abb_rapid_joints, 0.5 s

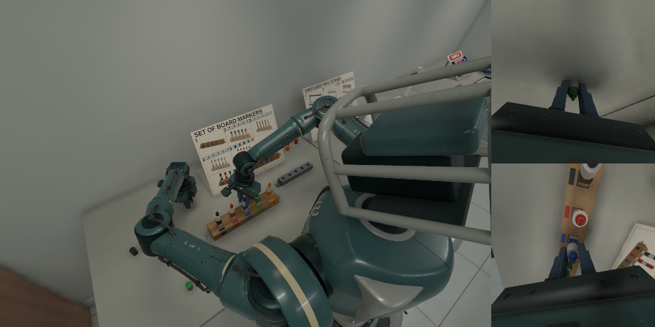R joints 104 -1 -116 89 -74 65 149, 406 65 105, 1 0 -100, 91 42 1, 21. L joints 79 31 -97 62 87 -74 78, 576 239 19, 1 0 -100, 72 -69 0, 21. Torso joints 390. Base. Camera -17 331 811, 59 -38 -71, -54 -84 0
T_ROB_R: MoveAbsJ [104.4,-0.9,-115.7,89.0,-74.0,65.0,148.6], vmax, fine, tool0;
T_ROB_R: g_MoveTo 21.2;
T_ROB_L: MoveAbsJ [78.8,31.3,-96.8,62.1,87.0,-74.3,77.9], vmax, fine, tool0;
T_ROB_L: g_MoveTo 20.9;
Set_torso [389.6];
Set_base [0.0,0.0,0.0];

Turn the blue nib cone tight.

T_ROB_R: MoveAbsJ [104.0,-0.6,-115.2,89.1,-74.5,65.5,145.3], vmax, fine, tool0;
T_ROB_R: g_MoveTo 36.7;
T_ROB_L: MoveAbsJ [78.6,31.2,-96.8,61.9,87.0,-74.1,77.8], vmax, fine, tool0;
T_ROB_L: g_MoveTo 19.0;
